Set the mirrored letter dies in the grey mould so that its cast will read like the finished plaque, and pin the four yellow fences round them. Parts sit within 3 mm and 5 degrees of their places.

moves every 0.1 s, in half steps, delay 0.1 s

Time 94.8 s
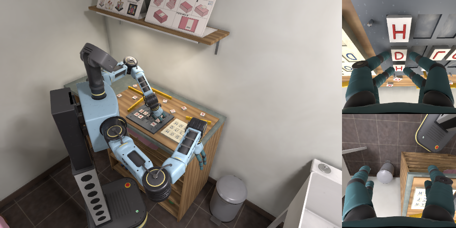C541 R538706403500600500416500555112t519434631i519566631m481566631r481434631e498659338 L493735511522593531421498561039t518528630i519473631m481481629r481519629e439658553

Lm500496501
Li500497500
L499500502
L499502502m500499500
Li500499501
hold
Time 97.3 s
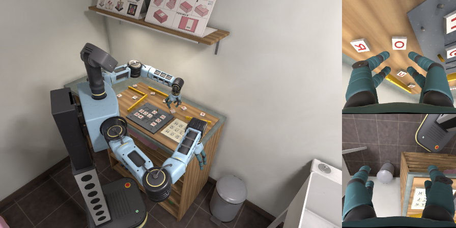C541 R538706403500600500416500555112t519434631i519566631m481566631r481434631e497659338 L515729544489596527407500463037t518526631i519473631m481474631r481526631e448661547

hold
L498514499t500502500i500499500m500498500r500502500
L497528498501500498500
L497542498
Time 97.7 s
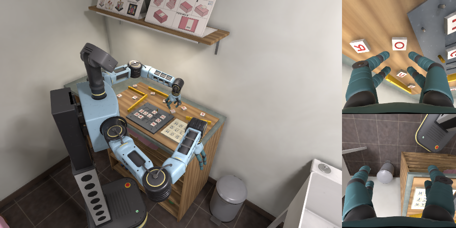C541 R538706403500600500416500555112t519434631i519566631m481566631r481434631e498659338 L515730544489596527407499463038t518527631i519473631m481473631r481526631e448661547

L497542498
L497536500
L497524500
L497512500
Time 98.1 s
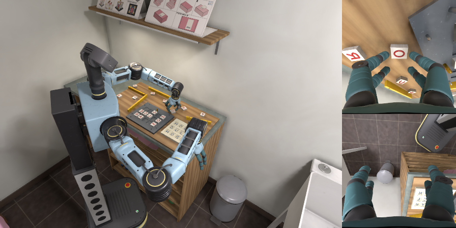C541 R538706403500600500416500555112t519434631i519566631m481566631r481434631e498659338 L515737543489596527407500463039t518528631i519473631m481472631r481528631e448664546

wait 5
L497498500
hold
hold
L497498500t500488500i500511500m500512500r500488500
Lt500496499i500507499m500506499r500494499
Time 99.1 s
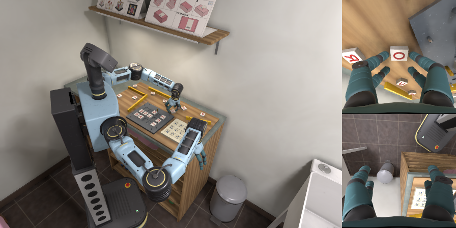C541 R538706403500600500416500555112t519434631i519566631m481566631r481434631e498659338 L515738543489596527407500463039t518528631i519473631m481472631r481528631e449665546

Lt500487496i500521493m500520494r500480494
Lt500479490i500534483m500530485r500470485
Lt500472487i500540477m500536479r500464479
Lm500525485r500475485
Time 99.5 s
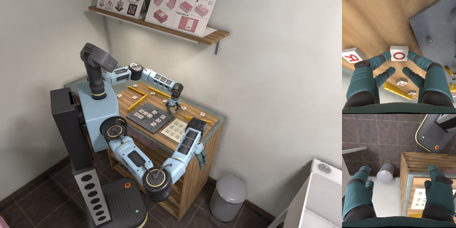C541 R538706403500600500416500555112t519434631i519566631m481566631r481434631e498659338 L515738543489596527407500463028t518522630i519478631m481490627r481510627e449665546

L497490500t500472487i500541476m500521487r500479487
L496474499t500472488
L485454491502496501500
L468438476503490502500
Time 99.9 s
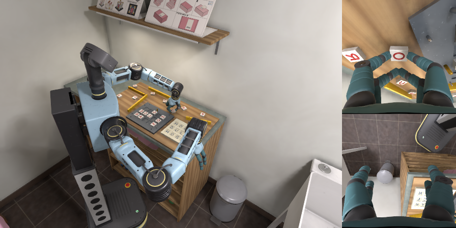C541 R538706403500600500416500555112t519434631i519566631m481566631r481434631e498659338 L515736543489596527407500463027t518521630i519478631m481495625r481505625e448664546

L443436453504480505500
L417444431504470508500e481464515
L396462412506462512500e482478514
L385480401507458513500e488488509
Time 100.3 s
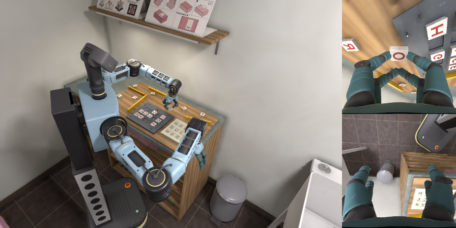C541 R538706403500600500416500555112t519434631i519566631m481566631r481434631e498659338 L507726536485595528411499454027t518521630i519478631m481495625r481505625e445659549

L380496397506456515500e494500505
L380508397506456515500
L388514406503460515500
L401520419502464514500
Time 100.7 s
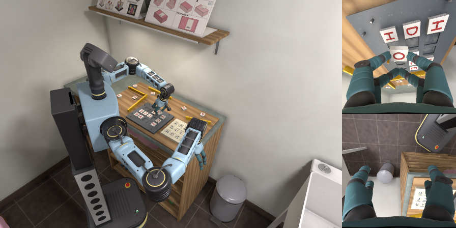C541 R538706403499600500416500555112t519434631i519566631m481566631r481434631e498659338 L487724519472592526425496433027t518521630i519478631m481495625r481505625e443658550

L426522438500474510500
L454522462500482507500
L476516482
hold
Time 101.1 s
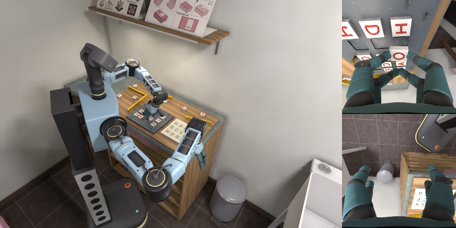C541 R538706403500600500416500555112t519434631i519566631m481566631r481434631e498659338 L473728507462590522438493422027t518521630i519478631m481495625r481505625e444661550

hold
hold
L497500500
hold
L499506502
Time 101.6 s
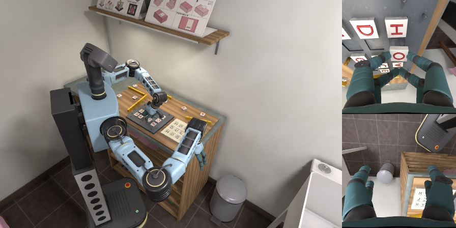C541 R538706403500600500416500555112t519434631i519566631m481566631r481434631e498659338 L472729506461590521439492421027t518521630i519478631m481495625r481505625e444662550

L499516502
L500522503498498499500
L499522502
L499518502
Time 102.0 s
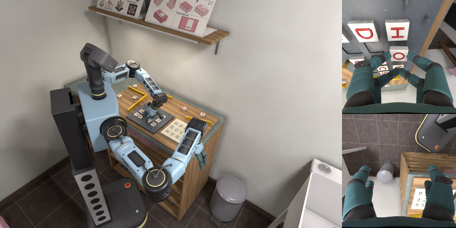C541 R538706403500600500416500555112t519434631i519566631m481566631r481434631e498659338 L473732507461590521440492420027t518521630i519478631m481495625r481505625e444663550

L497514500
L499510502
L502504501t501473488i500542475
L504502501
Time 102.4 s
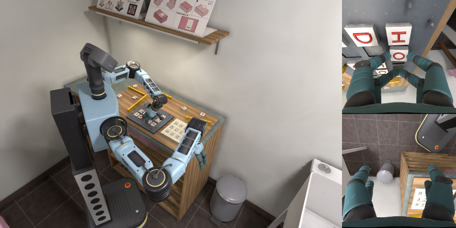C541 R538706403500600500416500555112t519434631i519566631m481566631r481434631e498659338 L473734507461590520440492420027t518521630i519478631m481495625r481505625e444664550

hold
hold
hold
L497502500502500494500t500486495i500523491m500511494r500489494
L496502499503500490500t499500500i500499500m500499500r500499500
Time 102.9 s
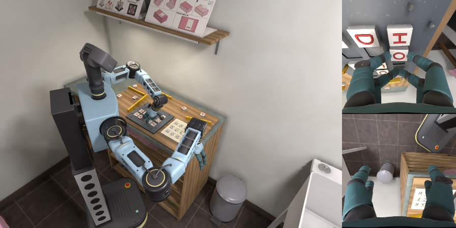C541 R537706403500600500416500555112t519434631i519566631m481566631r481434631e498659338 L473734507461590520440492420027t519521630i519478631m481495625r481505625e444664550

L494504501501500486500t500502500i500498500m500498500r500502500
L494504501500500487500t500504500i500496500m500496500r500504500
Lt500507500i500493500m500488502r500514502
Lt500508500i500492500m500484504r500517504
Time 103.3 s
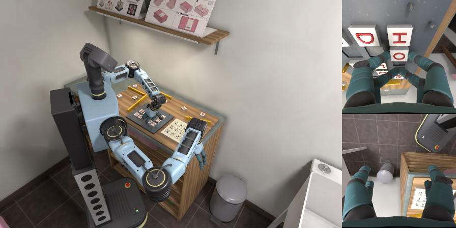C541 R538706403500600500416500555112t519434631i519566631m481566631r481434631e498659338 L473735507467592521440497420032t519525630i519476631m481492625r481507626e443664551

Lt500504501i500492501m500484505r500516505
Lt500500501i500493501m500488504r500512504
Li500494501
L496498502t500498500i500494501m500495501r500505501
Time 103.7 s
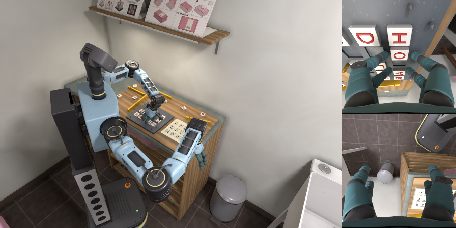C541 R538706403500600500416500555112t519434631i519566631m481566631r481434631e498659338 L473735507469593521440498420043t519531631i519471631m481476630r481524630e442664551

L496488502i500498500
L497472500i500503500
L499454504i500504500
L503444512498498499500i500504500
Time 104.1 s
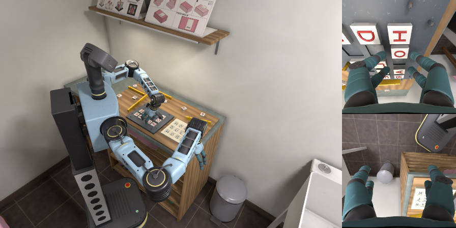C541 R538706403500600500416500555112t519434631i519566631m481566631r481434631e498659338 L473732507469593521440497420045t519529631i519468631m481472631r481528631e442662552

L509450537500494497500
L520462566500488497500
L533478598500480497500
L542490623498476496500
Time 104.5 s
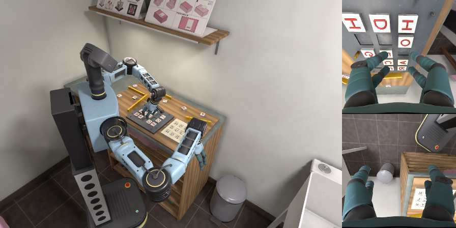C541 R538706403500600500416500555112t519434631i519566631m481566631r481434631e498659338 L475724512469593520442498418042t519529631i519471631m481472631r481528631e438659554

L546498637499472494500
L547502642499472494500e475498513
L547506645500472493500e484498508
L547508645500472493500
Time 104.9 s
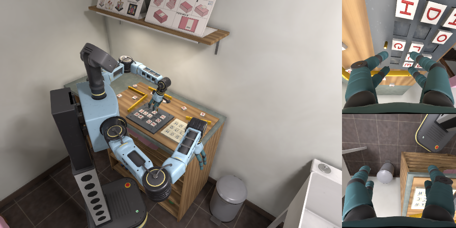C541 R538706403500600500416500555112t519434631i519566631m481566631r481434631e498659338 L484724537468594512458497409042t519529631i519471631m481472631r481528631e431659558

L548512643503472492500
L548516638503474492500
L542518623503478492500
L534516600502482494500
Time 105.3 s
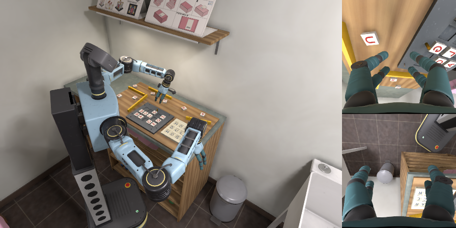C541 R538706403500600500416500555112t519434631i519566631m481566631r481434631e498659338 L492725558470595507472498404042t519529631i519471631m481472631r481528631e432660557

L521512567504488495500
L510510536
L505506514504498498500
hold
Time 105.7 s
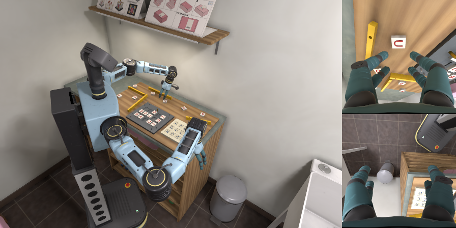C541 R538706403500600500416500555112t519434631i519566631m481566631r481434631e497659338 L496728572471596505480499402042t519529631i519471631m481472631r481528631e438662555

hold
L498500499500500500500
hold
hold
L498516496i500501500m500501500r500499500
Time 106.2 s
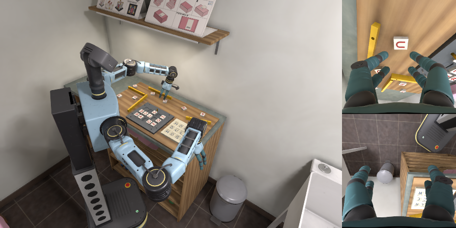C541 R538706403500600500416500555112t519434631i519566631m481566631r481434631e498659338 L497728573471596505481500402042t519529631i519471631m481472631r481528631e438662554

L498530493t500496500i500507499m500506499r500493499
L498544493t500500501i500501500m500501500r500499500
L496544495t500499500
L497536498t500501500
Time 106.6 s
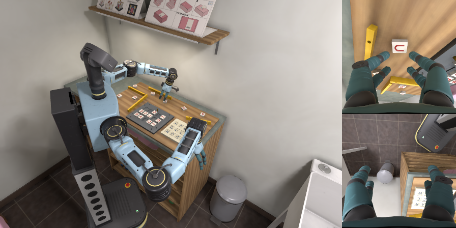C541 R538706403500600500416500555112t519434631i519566631m481566631r481434631e498659338 L497733572471596505481500402036t519527631i519474631m481474631r481525631e439664554

L497524498r500502500
L498512499
Lm500499500
hold
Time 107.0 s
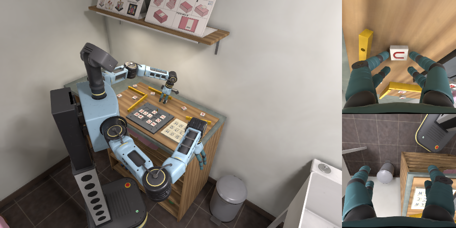C541 R538706403500600500416500555112t519434631i519566631m481566631r481434631e498659338 L497738571471596505481500402039t519528631i519473631m481473631r481527631e439667553

hold
Lt500494500i500506500m500506500r500494500
Lt500496499i500504499m500504499r500496499
Lt500488497i500518495m500517495r500482495
Lt500498500i500502500m500504500r500495500
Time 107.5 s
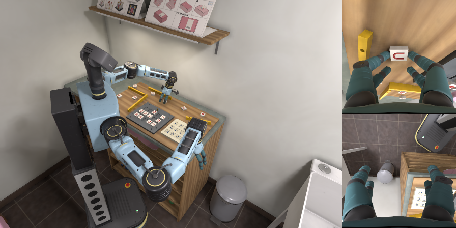C541 R538706403500600500416500555112t519434631i519566631m481566631r481434631e498659338 L497738571471596505481500402032t519524631i519476631m481476631r481524631e439667553

Lt500501501i500499501m500503501r500497501
Lm500500503r500500503
Lr500498501
Lt500492498i500512497m500508497r500491497
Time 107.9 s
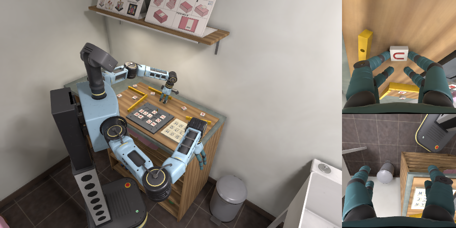C541 R538706403500600500416500555112t519434631i519566631m481566631r481434631e498659338 L497738571471596505481500402033t519525631i519475632m481482631r481518631e439667553

Lt500481494i500528489m500524489r500476489
Lt500472488i500541478m500535478r500465478
Lt500472487i500542476m500531479r500469479
L497486498500498500500t500472487m500525483r500475483
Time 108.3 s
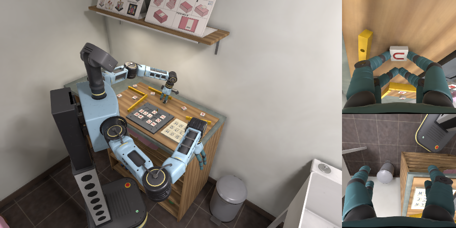C541 R538706403500600500416500555112t519434631i519566631m481566631r481434631e498659338 L497738572471596505481500402028t519522631i519478631m481494626r481505626e439667553

L496470495500494500500t500473488i500541477m500524484r500476484
L493450482502480501500t500474488r500477484
L488440466502460501500i500540478m500523485r500477485
L481442440504430505500
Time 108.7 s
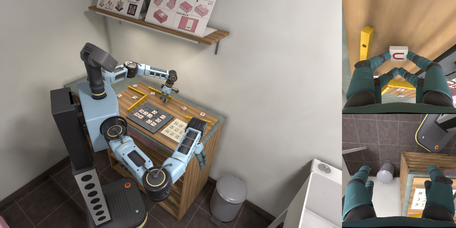C541 R538706403500600500416500555112t519434631i519566631m481566631r481434631e498659338 L497734570471596504485500401027t519521630i519478631m481495626r481504626e439665554

L477454419504404505500
L476468403503386510500
L477480399501378511500t500475489r500478485e471494518
L478486397499374512500e463498519
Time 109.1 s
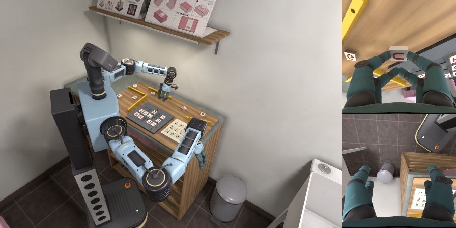C541 R538706403500600500416500555112t519434631i519566631m481566631r481434631e498659338 L494726558470595492534503406027t519521630i519478631m481494626r481504626e434662557

L480492399497372510500e452500523
L480496401495372509500e445502526
L481500404493372509500
L481506407491372508500
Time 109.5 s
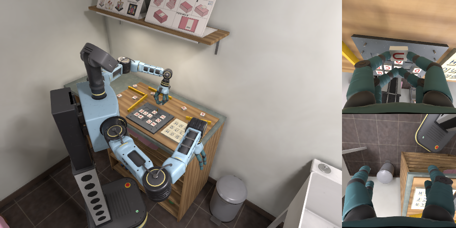C541 R538706403499600500416500555112t519434631i519566631m481566631r481434631e498659338 L491724540479594472589506454027t519521630i519478631m481494626r481504626e426662560

L481510410490372507500
L482514413488372506500
L481514417488376503500
L481516427487392500500
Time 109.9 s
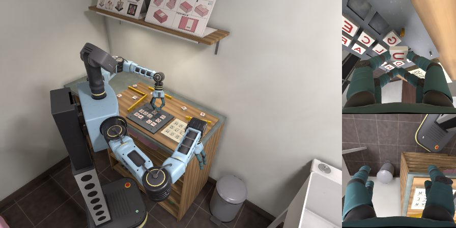C541 R538706403500600500416500555112t519434631i519566631m481566631r481434631e498659338 L488726524502592460596510528027t519521630i519478631m481494626r481504626e413663564

L482514441488412499500
L488514460491442498500e472498504
L493512477496468499500
L495508491497486500500m500522486
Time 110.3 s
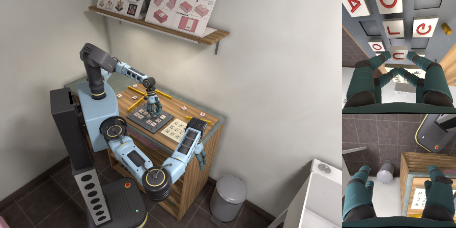C541 R537706403500600500416500555112t519434631i519566631m481566631r481434631e498659338 L486728514525589463566512574027t519521630i519478631m481494626r481504626e404663565

hold
hold
hold
L498508499
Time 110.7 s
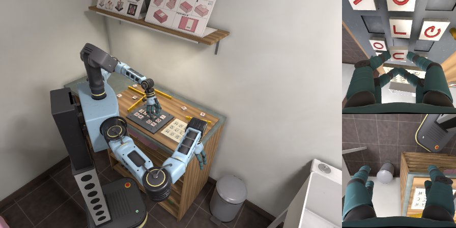C541 R538706403500600500416500555112t519434631i519566631m481566631r481434631e498659338 L486729513527589463561514578027t519521630i519478631m481494626r481504626e404663565

L499516502501502498500
L499520502
L499520502
L497516500
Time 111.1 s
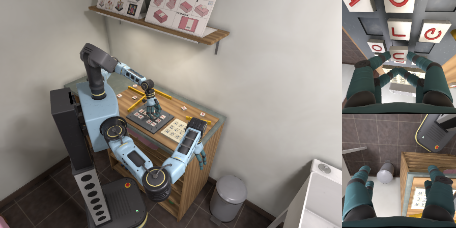C541 R538706403500600500416500555112t519434631i519566631m481566631r481434631e498659338 L486732513527589463562513577027t519521630i519478631m481494626r481504626e404664565

L497512500
L498504503
L496502505
L496500505
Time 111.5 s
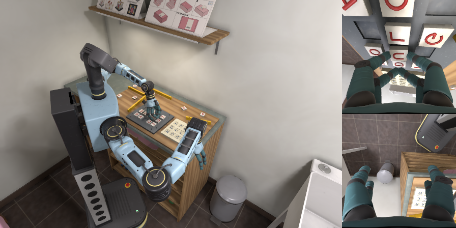C541 R538706403500600500416500555112t519434631i519566631m481566631r481434631e498659338 L486734513527589463562513577027t519521630i519478631m481494626r481504626e404664565

hold
hold
hold
L497500500502500497500t500487496i500522492m500512494r500489494
L498498499506498495500t500501500i500501500m500499500r500499500
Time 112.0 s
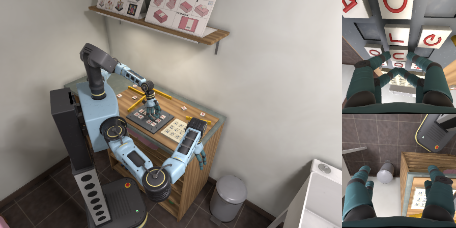C541 R538706403500600500416500555112t519434631i519566631m481566631r481434631e498659338 L486734513527589463562513577027t519521630i519478631m481494626r481504626e404665565

Lt500502500i500498500m500498500r500502500
L498498499505500496500t500504500i500496500m500496500r500504500
Lt500508500i500494499m500487502r500515502
Lt500508500i500494499m500484503r500517503
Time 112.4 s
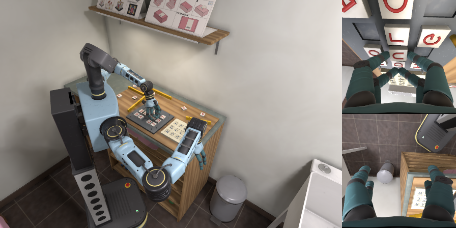C541 R538706403500600500416500555112t519434631i519566631m481566631r481434631e498659338 L486734513529590466562509578033t519523630i519474632m481491627r481507627e404664565

L497500498t500503500i500497499m500485503r500517503
Li500501500m500489502r500512502
hold
Lt500499501m500496501r500504501
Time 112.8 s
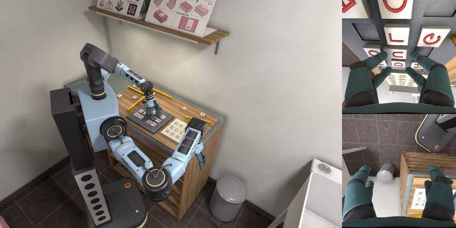C541 R538706403500600500416500555112t519434631i519566631m481566631r481434631e498659338 L486734513530590467562508578042t519529630i519471631m481475630r481525630e404664565

hold
L499492502
L499480502500498500500
L509464507500492500500
